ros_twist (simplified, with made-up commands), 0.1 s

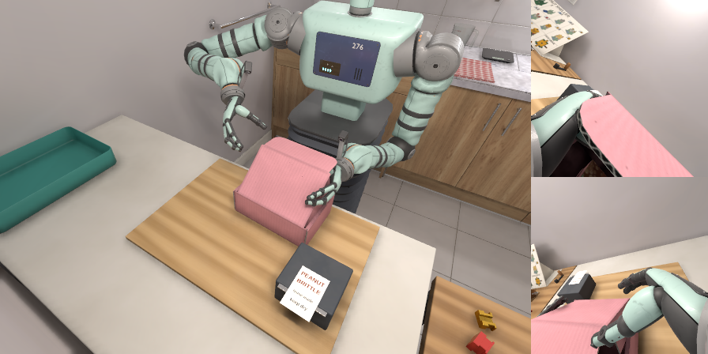R 449 -94 204, 6 87 -48, 96 -17 -20, 76, tips 13 -5 105, 18 84 105, 3 85 105. L 478 75 145, 67 -74 2, -74 -67 -2, 81, tips 13 11 103, 18 -90 104, 4 -89 106. Base. Camera 940 244 600, -64 -38 -67, -53 85 2

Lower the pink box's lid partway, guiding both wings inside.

right_twist: {linear: {x: 0.008, y: 0.188, z: 0.074}, angular: {x: -0.69, y: 0.06, z: 0.46}}
right_gripper: {position: 0.076}
right_thumb: {thumb_x: 0.000, thumb_y: 0.000, thumb_z: 0.000}
right_index: {index_x: 0.000, index_y: 0.000, index_z: 0.000}
right_middle: {middle_x: 0.000, middle_y: 0.000, middle_z: 0.000}
left_twist: {linear: {x: 0.000, y: 0.000, z: 0.000}, angular: {x: 0.00, y: 0.00, z: 0.00}}
left_gripper: {position: 0.081}
left_thumb: {thumb_x: 0.000, thumb_y: 0.000, thumb_z: 0.000}
left_index: {index_x: 0.000, index_y: 0.000, index_z: 0.000}
left_middle: {middle_x: 0.000, middle_y: 0.000, middle_z: 0.000}
cmd_vel: {linear: {x: 0.000, y: 0.000}, angular: {z: 0.00}}
